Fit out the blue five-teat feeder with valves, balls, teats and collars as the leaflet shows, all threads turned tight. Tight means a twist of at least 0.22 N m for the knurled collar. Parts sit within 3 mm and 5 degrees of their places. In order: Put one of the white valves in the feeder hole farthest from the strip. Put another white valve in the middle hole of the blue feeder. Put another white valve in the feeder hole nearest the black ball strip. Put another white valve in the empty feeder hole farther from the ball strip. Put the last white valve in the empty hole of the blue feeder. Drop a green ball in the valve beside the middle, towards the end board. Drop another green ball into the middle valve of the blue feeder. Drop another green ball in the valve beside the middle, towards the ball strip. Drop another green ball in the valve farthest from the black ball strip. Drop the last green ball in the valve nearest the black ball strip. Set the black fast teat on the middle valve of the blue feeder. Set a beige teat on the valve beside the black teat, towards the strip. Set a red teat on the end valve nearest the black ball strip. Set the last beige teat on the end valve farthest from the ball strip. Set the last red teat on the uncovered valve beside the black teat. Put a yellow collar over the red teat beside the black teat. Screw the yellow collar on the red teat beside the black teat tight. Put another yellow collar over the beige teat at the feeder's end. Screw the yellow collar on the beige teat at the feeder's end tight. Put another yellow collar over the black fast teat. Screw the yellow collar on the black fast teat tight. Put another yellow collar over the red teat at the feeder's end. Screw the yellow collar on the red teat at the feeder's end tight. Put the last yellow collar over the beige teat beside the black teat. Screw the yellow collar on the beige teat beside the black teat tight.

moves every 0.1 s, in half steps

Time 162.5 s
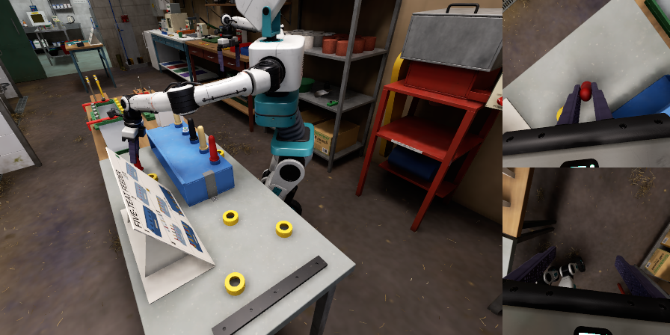C535 R462595663500600500567500574128e534545671 L363643479474597498493500600022e442565440

L504400502e506454491
L509388506e505448492
L519388514e507452493
L536396527
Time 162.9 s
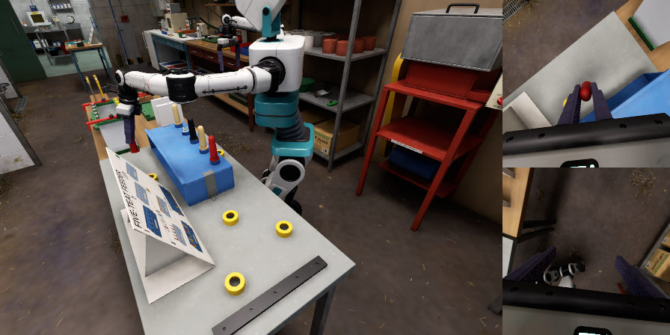C535 R462595663500600500567500574128e534545671 L366619481473596498493500600021e444555437

L556412540
L574434553
L585456559
L592478567
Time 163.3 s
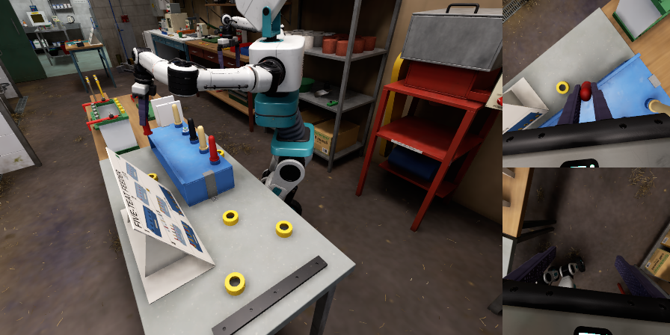C535 R462595663500600500567500574128e534545671 L383606493473596498493500600021e447549435

L596494569501500497500
L597502571e496484512
L597504571
L596504569
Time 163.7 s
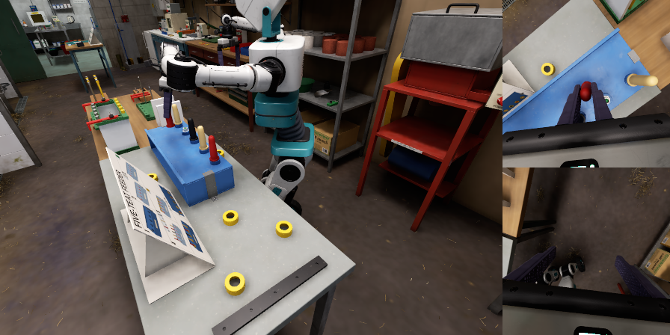C535 R462595663500600500567500574128e534545671 L404606508473596498493500600021e446545437

L592504567
L581508560
L563514547
L539524527
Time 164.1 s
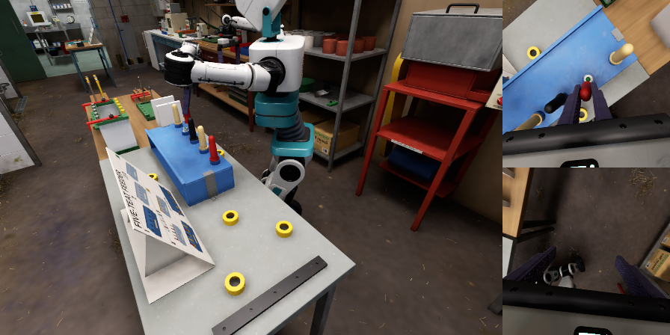C535 R462595663500600500567500574128e534545671 L420608519473596498493500600021e442544445

L516528511
L505520504
hold
R500500500 L500500500
hold
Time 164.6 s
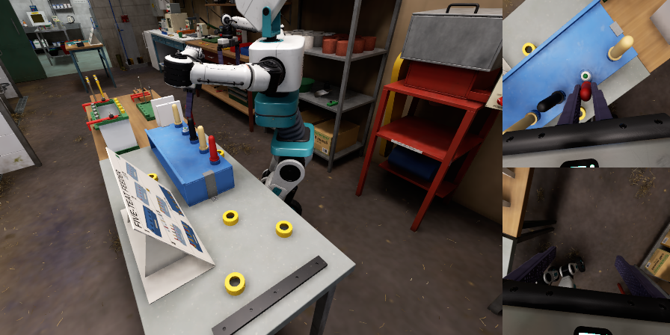C535 R462595663500600500567500574128e534545671 L421611520474597498493500600021e441545446

L494500499
L479500497
L465504497
L462510496
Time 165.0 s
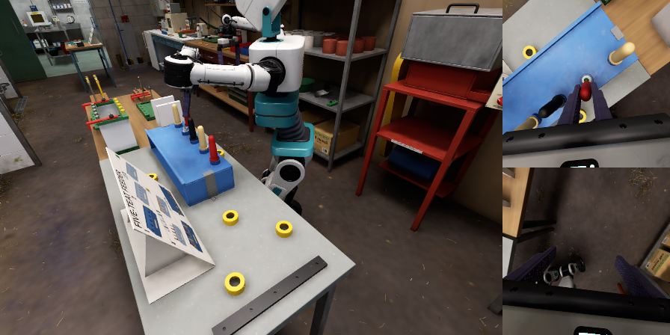C535 R462595663500600500567500574128e534545671 L417611519474597498493500600021e441546446

L470516498
L483516499
L496514500
L500512500
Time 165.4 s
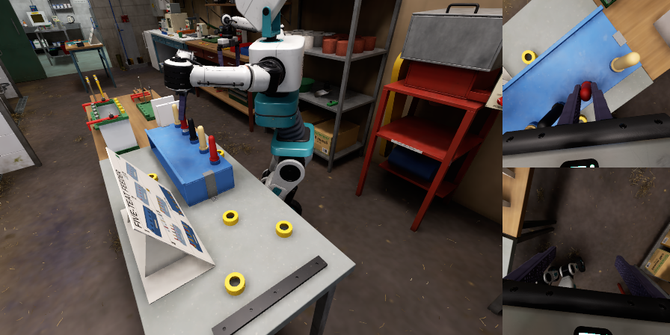C535 R462595663500600500567500574128e534545671 L412615519474597498493500600021e441548446

L500510500
L500512500
L500514500500500500496e500498500
L500514500500500500508
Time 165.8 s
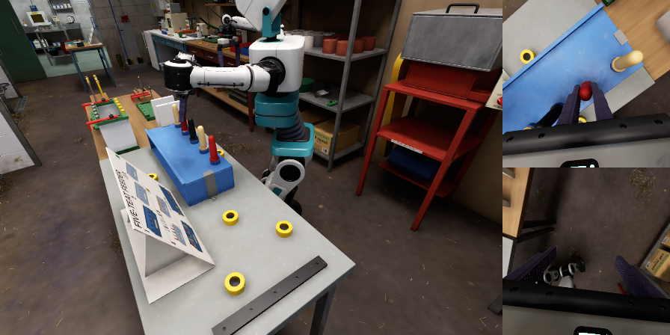C535 R462595663500600500567500574128e534545671 L412617519474597498493500600024e441548446

L500508500500500500508
L502504499500500500508
L500502500500500500508
hold
